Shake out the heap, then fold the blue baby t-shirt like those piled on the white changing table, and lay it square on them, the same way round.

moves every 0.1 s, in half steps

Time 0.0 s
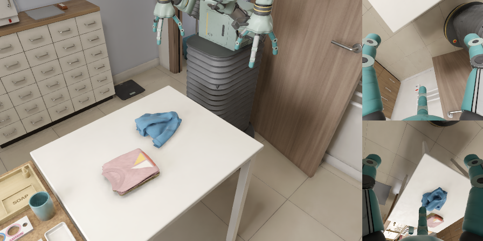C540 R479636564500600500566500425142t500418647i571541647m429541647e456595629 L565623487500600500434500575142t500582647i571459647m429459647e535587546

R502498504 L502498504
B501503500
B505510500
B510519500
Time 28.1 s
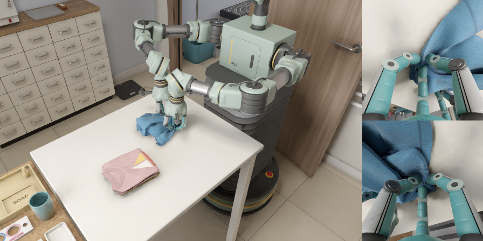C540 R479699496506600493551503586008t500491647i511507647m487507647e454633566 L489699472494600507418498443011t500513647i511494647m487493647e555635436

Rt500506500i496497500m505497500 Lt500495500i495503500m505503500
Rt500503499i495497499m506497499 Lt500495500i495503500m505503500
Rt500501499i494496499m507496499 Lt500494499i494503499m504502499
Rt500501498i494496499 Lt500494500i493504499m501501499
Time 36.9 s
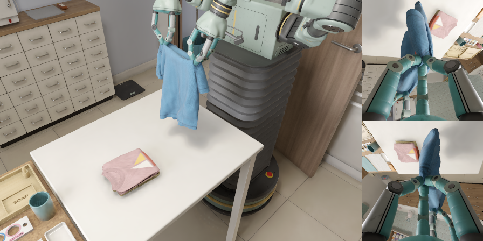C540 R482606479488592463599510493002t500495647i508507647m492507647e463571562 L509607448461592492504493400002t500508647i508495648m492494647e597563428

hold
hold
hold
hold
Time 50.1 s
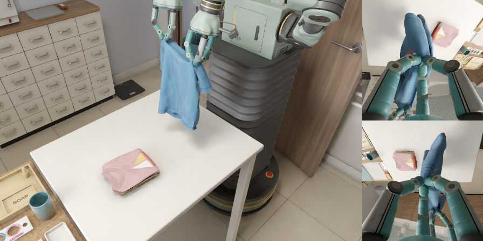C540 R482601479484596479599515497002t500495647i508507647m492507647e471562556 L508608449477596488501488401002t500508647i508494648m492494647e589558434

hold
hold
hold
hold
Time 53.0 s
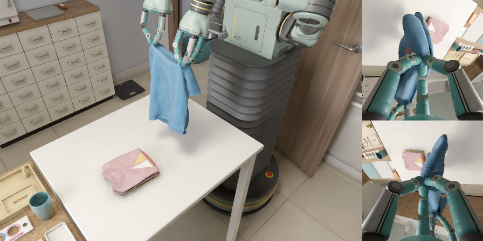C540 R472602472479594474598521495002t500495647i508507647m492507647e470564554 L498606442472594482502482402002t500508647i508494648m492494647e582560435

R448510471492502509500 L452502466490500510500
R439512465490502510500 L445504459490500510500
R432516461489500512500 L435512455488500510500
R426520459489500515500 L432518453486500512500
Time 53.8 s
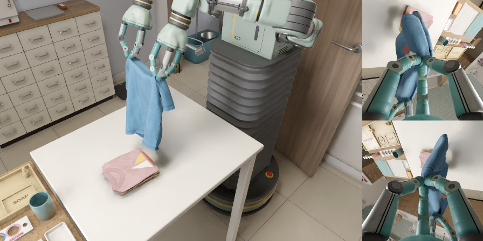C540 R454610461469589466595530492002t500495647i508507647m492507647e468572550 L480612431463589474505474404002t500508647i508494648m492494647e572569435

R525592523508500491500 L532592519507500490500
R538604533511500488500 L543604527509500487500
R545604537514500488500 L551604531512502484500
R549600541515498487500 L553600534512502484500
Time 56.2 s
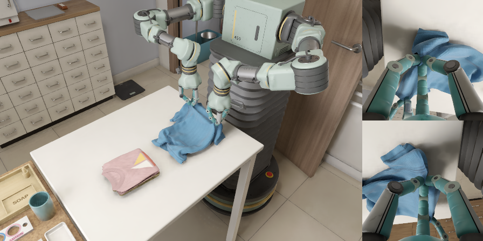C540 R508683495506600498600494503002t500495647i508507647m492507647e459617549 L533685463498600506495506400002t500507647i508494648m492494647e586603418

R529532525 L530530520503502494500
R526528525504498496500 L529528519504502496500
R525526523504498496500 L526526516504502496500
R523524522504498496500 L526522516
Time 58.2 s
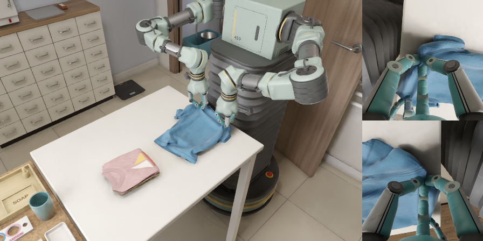C540 R518693502511599502599489505002t500495647i508507647m492507647e461626548 L543694470504599511493511401002t500507647i508494648m492494647e587610418

R519512523504498498500 L522510518
R521514525504498498500 L523512519503502497500
R522514526506498497500 L526512522503502497500
R522516526504498496500 L525514520504502496500
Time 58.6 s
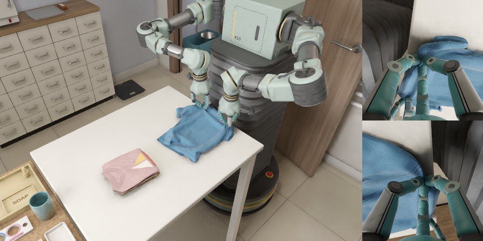C540 R521695504512599503599488505002t500495647i508507647m492507647e462628547 L546695473505599512492512401002t500507647i508494648m492494647e587612418

R518514522 L520514516
R512514519503498497500 L515514514
R505512513 L507512507
R499512507 L504512501
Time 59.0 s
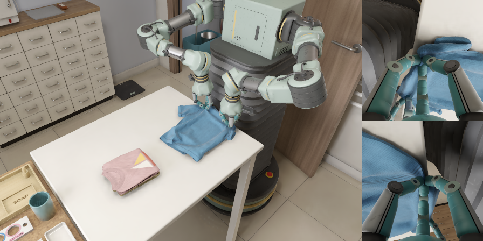C540 R524697506514599505599486506002t500495647i508507647m492507647e462631548 L548697475506599513492514401002t500507647i508494648m492494647e587614418

L501508499
hold
hold
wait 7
R499496504t500522485i473481477m527482477 L504500501t500478485i470519474m528517477
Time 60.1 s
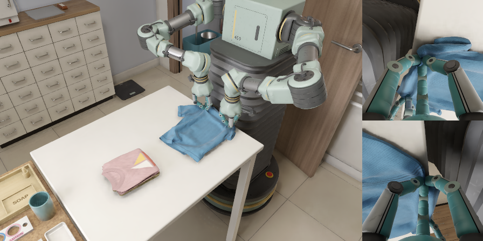C540 R523698506514599505599485506002t500495647i508507647m492507647e462632548 L548698475506599513492514401002t500507647i508494648m492494647e587614418

R499492504t500505493i488491489m511491489 L504498501t500494494i487509488m512508490
Rt500486499i508502498m492502498 Lt500513499i508497497m492497498
Rt500481500i515507500m485507500 L503498500t500519500i516492498m485492500
Rt500479501i518509501m482508501 Lt500521501i518491500m484491501
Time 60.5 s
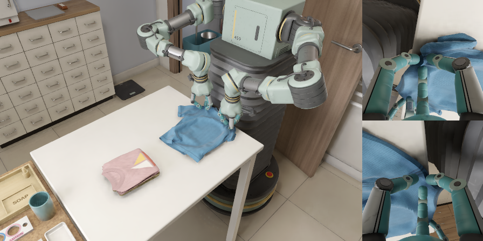C540 R523698506514599505599486506023t500480646i516510646m484510646e462631548 L548698474507599513492514401022t500520645i516490645m483490645e587614418

Rt500488501i512506501m488506501 Lt500517502i512493502
Rt500496501i505502501m496502501 Lt500512502i505498501m496498501
Ri500500501 Lt500506501i500501500m501500500
Rt500501500 Lt500496500i494504498m507504498
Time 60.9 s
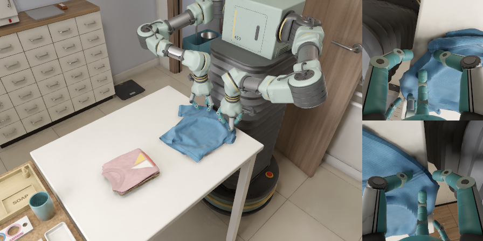C540 R523698507514599505599486506040t500472647i524514647m476514647e462631548 L548697475507599513492514401040t500530646i524486647m476486646e587614418

Lt500489497i486508494m513508494
Lt500483494i481511490m519511490
L502500504t500488496i487507494m513508494
Lt500496500i497501500m503502500
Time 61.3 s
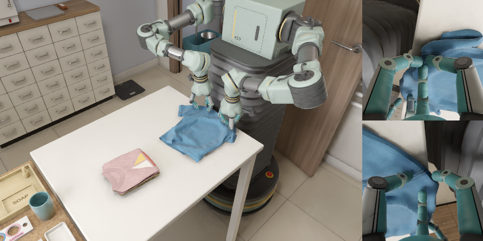C540 R523698506514599505599486506038t500473646i523513647m476513647e462631548 L548698474507599513492514401005t500514641i508496639m492496639e587614418

Lt500503503i503497504m497498504
Lt500504503i504497504m496497504
Lt500503502i504497503m496497503
Lt500502502i503498503m497498503
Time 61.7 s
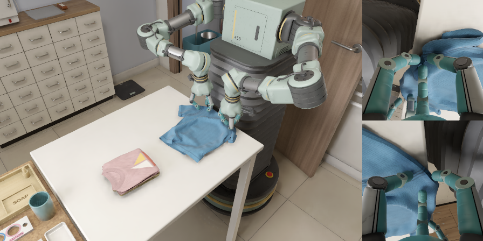C540 R523698507514599505599486506038t500473646i523513647m476513647e462631548 L548698475507599513492514401014t500517644i512493644m488493644e587614418

Li503498502m497498502
Lt500502501
Lt500501501
Lm499499501
Lt500501501i501499501m499499501
hold
R500490503 L501490501
R500476503499498501500 L501476501499502501500
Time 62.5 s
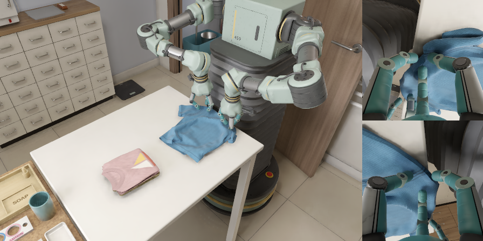C540 R523698507514599505599486506038t500473646i523513647m476513647e462631548 L548698475507599513492514401019t500519646i515491646m485491646e587614418

R499462501497496503500 L500462500499504501500
R499452501497494503500 L499452499497506503500t500504501i505498501m495497501
R494448500497494503500 L497448494497506503500t500508501i508496501m492495501
R490446499496492502500 L497446492497508503500t500507500
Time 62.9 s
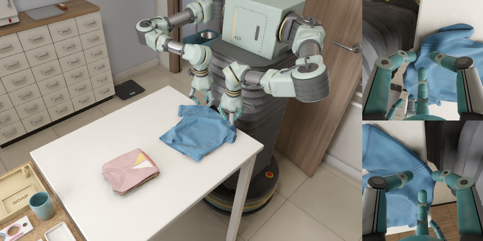C540 R523691506513599504599487509038t500473646i523513647m476513647e461626547 L548691474506599512489513401028t500523647i519489647m481489647e587608417

R484448496494490503500 L494448486497510506500i505497500
R477454495494486503500 L491454480497514506500m498499500
R464456488493484504500 L488458469497516509500
R450460483490480505500 L484460455496520510500
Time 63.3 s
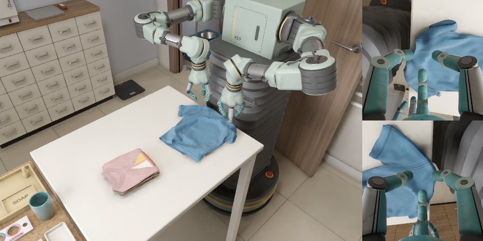C540 R518682505510599502598490517038t500473646i523513647m476513647e460619549 L546683470503599510481511402038t500527646i524486647m477486647e590602417

R428460474489478506500 L478462438495524511500
R411464466487474505500 L471462423495528514500
R400468458487470505500 L463466411496532513500
R392472451487470505500 L460472402496532513500
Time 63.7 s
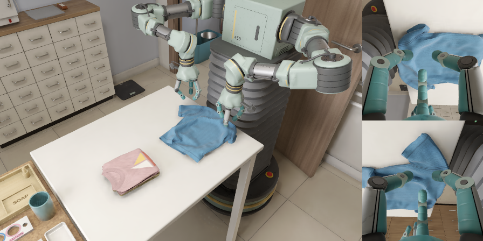C540 R503677499508600496594494532038t500473646i523513647m476513647e456612555 L541677457497600508464507407038t500527646i524486647m477486647e598600415

R395478445487470505500 L459480401498532511500
R402486441489470503500 L457488405499530510500
R413492441490472502500 L459494412499530507500
R422496440493474502500 L459496418499528507500
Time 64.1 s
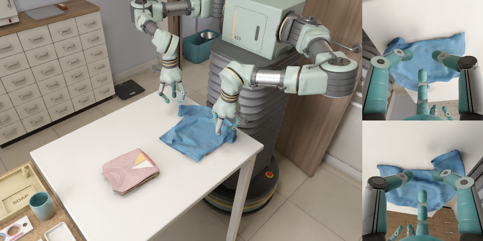C540 R487675490507599492588497548038t500473646i523513647m476513647e455608559 L533675441493599509449504414038t500527646i524486647m477486647e603603414

R429498444494476500500 L461498425499524507500
R435500447496478502500 L461498431500522506500
R442500454496482502500 L463500438499518504500
R448500456496484502500 L466500443499516504500
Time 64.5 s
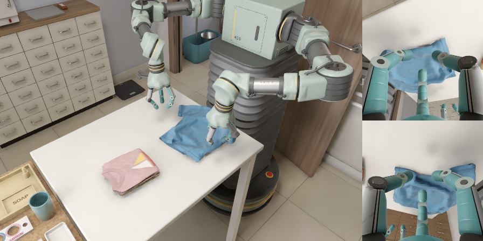C540 R477675482508599491582499557038t500473646i523513647m476513647e456607555 L527675431492599510439503421038t500527646i524486647m477486647e601606414

R453500462497486500500 L470500450497514503500
R458502466497486500500 L473500458500512503500
R465502470497488500500 L476502464499512501500e470504505
R468502473497490500500 L478500465499510501500e470504505
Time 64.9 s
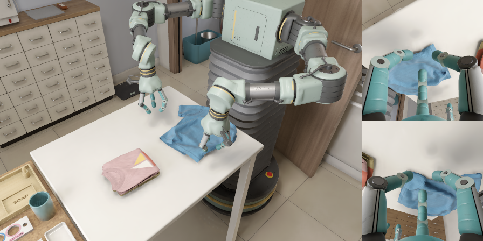C540 R468676475509599490577499564038t500473646i523513647m476513647e458608551 L521676422491599511433502426038t500527646i524486647m477486647e597608415

R477500481 L484500474499508501500
R488500489499496501500 L488498486
hold
R499498501
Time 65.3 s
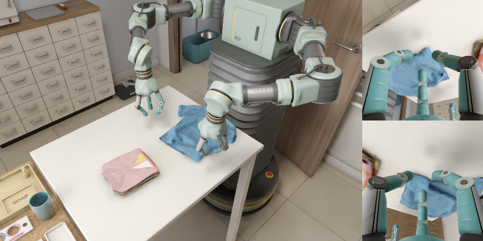C540 R466676472509599490575500566038t500473646i523513647m476513647e459608549 L519677419491599511431502428038t500527646i524486647m477486647e595608416

R500496503500500500500
hold
hold
R506500500500494500500t500503500i498499500m503499500 L500498506497506500500t500497500i497502500m502502500
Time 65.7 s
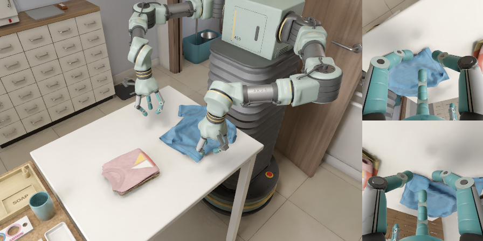C540 R466676473509599490575500566038t500473646i523513647m476513647e459608549 L519676419491599511431501428038t500527646i524486647m477486647e595608416

R511500494500486503500t500504499i494496498m506497498 L497500509497514500500t500496499i494504498m506504498
R517502491502480504500t500503500i498499500m502499500 L496500513496524499500t500498500i497501500m502501500
R518504490500476506500t500505498i493496497m507496497 L493502516496528499500t500496499i494504498m507504498
R519506488502474504500t500500501i501501501m499500501 L494506519494532500500t500500501i501499501m499499501
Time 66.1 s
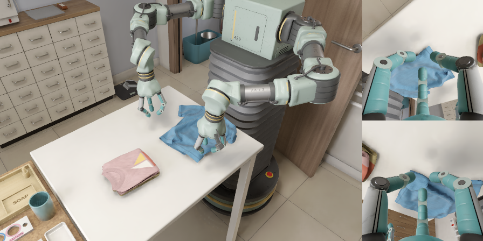C540 R468677471508599491567501574026t500478645i518510645m482510645e460608546 L518677421493599509422500437026t500522646i518490646m482490646e593608416

R521508487500472506500 L494510521494534500500
R525512482500468506500t500498501i503502501m497502501 L494514521493536499500
R526516481502466507500 L494516521493538499500m498499500
R526522481502466507500 L491520522493540499500
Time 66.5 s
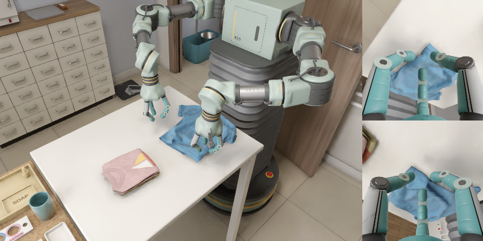C540 R471679468507600493555502584031t500476647i520512646m480512647e463608542 L517679423494600507412499452031t500524647i520488647m480488647e591610416

R528526482503466506500 L489524523494540500500
R528530482502470504500 L489530523494536500500
R526532484502472504500 L491532522494532500500
R522536485500478506500 L492534520496524499500
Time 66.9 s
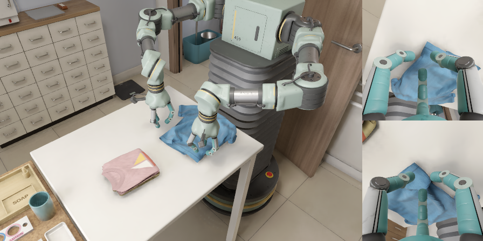C540 R476685464505600496537502593032t500476647i521512646m479512646e466610536 L516685427496600505403497474031t500524647i520488647m479488647e588614417

R518536487499484504500 L494534519496518499500
R517536491 L493536516
R514536494500496500500 L496536513
R510534495 L496536510500502500500
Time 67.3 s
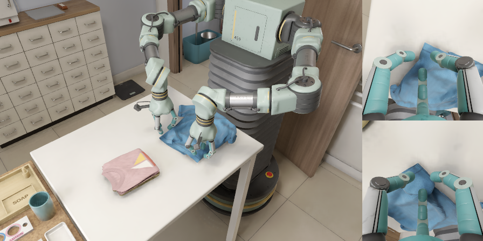C540 R478691462503600496532503595032t500476647i521512646m479512646e468614533 L515691429497600504402498480031t500524647i520488647m479488647e586619418

R508534497 L496534510
R507532498 L496532507
R506530500 L497528509
R504526501 L500526506
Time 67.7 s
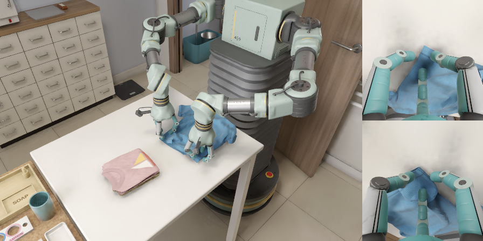C540 R479697461503600496532502595032t500476647i521512646m479512646e470618531 L514697430497600504402498481031t500524647i520488647m479488647e584623419

R504522501 L500522506
R503514503
R501506501
hold
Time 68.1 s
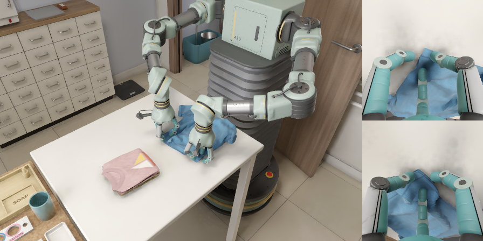C540 R479700461503600496532502595032t500476646i521512646m480512646e471620530 L514699430497600504402498480031t500523647i520488647m480488646e584624420

Lt500501500
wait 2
Lm499500501
hold
Rt500503500i497498500m503498500 Lt500496500i496503500m502502501
Rt500504500i496498500m504497500 L501502501t500495500i495503500m504502500
R500500503t500504500i496498500 Lt500495500
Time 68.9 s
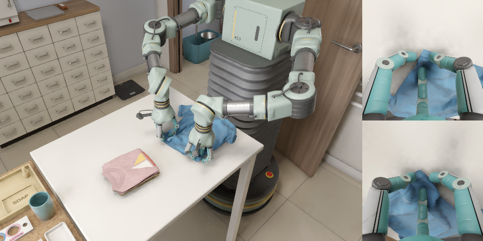C540 R479700461503600496532502595026t500479646i518511646m482511646e471620530 L514700430497600504402498480024t500520647i517490647m482489646e584625420

Rt500504500i496498500m504497500 Lt500495500i495503500m504503500
Rt500504500i496498500m504498500 Lt500495500i495503500m504502500
Rt500504500i496497500m504498500 L501502501t500495500i495503499m504502500
Rt500504500i496497500m504498500 Lt500495500i495503499m504502500
